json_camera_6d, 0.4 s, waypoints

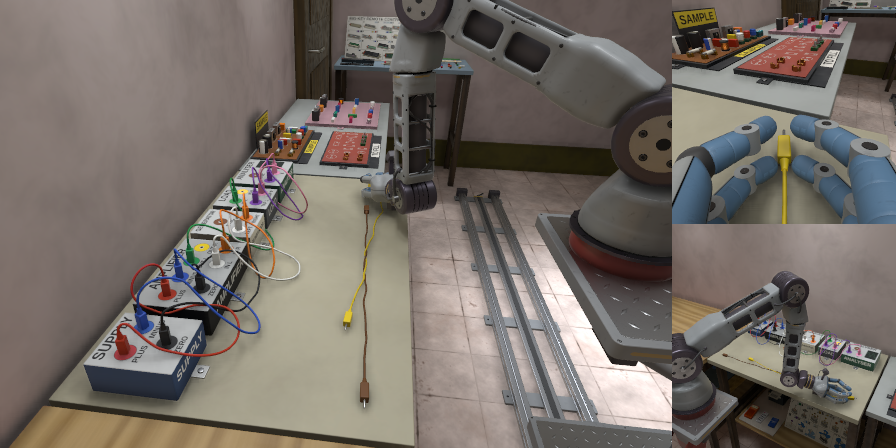R 104 -110 1185, -26 -19 95, 96 -12 24, 10, tips 18 -13 147, 18 13 147, -18 14 147, -18 -13 147. Base. Camera 514, 2 -87 -49
{"arm": {"position": [0.104, -0.110, 1.185], "rotation": [-0.069, -0.974, -0.215, 0.964, -0.121, 0.237], "gripper": 0.010, "thumb": [0.018, -0.013, 0.147], "index": [0.018, 0.013, 0.147], "middle": [-0.018, 0.014, 0.147], "ring": [-0.018, -0.013, 0.147]}, "base": [0.000, 0.000, 0.000]}

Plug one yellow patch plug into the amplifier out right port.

{"arm": {"position": [0.104, -0.109, 1.186], "rotation": [-0.070, -0.975, -0.212, 0.964, -0.121, 0.237], "gripper": 0.000, "thumb": [0.018, -0.004, 0.147], "index": [0.018, 0.005, 0.147], "middle": [-0.018, 0.005, 0.147], "ring": [-0.018, -0.005, 0.146]}, "base": [0.000, 0.000, 0.000]}
